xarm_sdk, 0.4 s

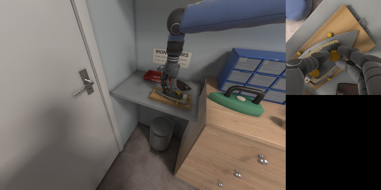R 699 25 928, 0 0 -100, 83 56 0, 14, tips 0 -19 176, 15 18 177, -15 16 177. Base. Camera 139 21 1301, 75 23 -62, 28 -96 0
arm.set_servo_cartesian([698.9, 25.1, 928.2, -179.8, 0.1, 124.3])
arm.set_gripper_position(78)
arm.move_thumb(0.0, -19.1, 176.1)
arm.move_index(15.2, 18.4, 177.4)
arm.move_middle(-15.2, 16.4, 176.5)
base.move(0.0, 0.0, 0.0)

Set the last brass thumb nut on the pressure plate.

arm.set_servo_cartesian([699.4, 24.8, 938.0, -179.7, 0.1, 156.1])
arm.set_gripper_position(122)
arm.move_thumb(0.0, -23.1, 176.2)
arm.move_index(15.2, 22.7, 177.6)
arm.move_middle(-15.2, 20.3, 176.7)
base.move(0.0, -0.1, 0.0)
